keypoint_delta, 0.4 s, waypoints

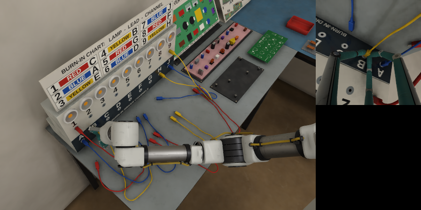R -234 903 496, -48 77 42, -66 0 -75, 6, tips 0 -14 198, 3 7 196, -4 6 198. Base. Camera 957, 1 82 58, 100 -1 0

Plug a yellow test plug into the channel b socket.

R497507502508481540462481488t500532486i470479482m534477479 B500500500
